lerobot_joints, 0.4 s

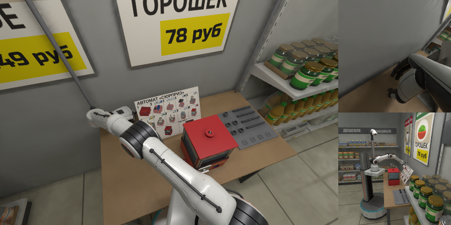R joints -62 73 49 -74 78 103, 569 589 40, 21 4 -98, 81 -57 15, 40, tips 21 36 177, 33 97 178, 9 97 178, -14 57 94, -30 55 84. Torso joints 574. Base. Camera 17 175 868, 63 12 -77, 19 -98 0
{"j1.pos": -62.1, "j2.pos": 73.3, "j3.pos": 49.0, "j4.pos": -73.9, "j5.pos": 78.4, "j6.pos": 103.0, "grip.pos": 29, "thumb_x.pos": 21.1, "thumb_y.pos": 35.9, "thumb_z.pos": 176.7, "index_x.pos": 33.3, "index_y.pos": 97.2, "index_z.pos": 178.1, "middle_x.pos": 8.9, "middle_y.pos": 97.1, "middle_z.pos": 178.0, "ring_x.pos": -14.1, "ring_y.pos": 57.2, "ring_z.pos": 93.8, "little_x.pos": -30.3, "little_y.pos": 55.5, "little_z.pos": 84.3, "t1.pos": 574.4, "forward.pos": 0.0, "left.pos": 0.0, "turn_left.pos": 0.0}

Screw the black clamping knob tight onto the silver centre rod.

{"j1.pos": -61.3, "j2.pos": 74.2, "j3.pos": 48.0, "j4.pos": -75.1, "j5.pos": 79.7, "j6.pos": 102.5, "grip.pos": 29, "thumb_x.pos": 20.8, "thumb_y.pos": 35.8, "thumb_z.pos": 176.8, "index_x.pos": 33.2, "index_y.pos": 97.1, "index_z.pos": 178.7, "middle_x.pos": 8.8, "middle_y.pos": 97.1, "middle_z.pos": 178.4, "ring_x.pos": -14.0, "ring_y.pos": 57.2, "ring_z.pos": 93.5, "little_x.pos": -29.9, "little_y.pos": 55.5, "little_z.pos": 84.4, "t1.pos": 574.4, "forward.pos": 0.0, "left.pos": 0.1, "turn_left.pos": 0.0}
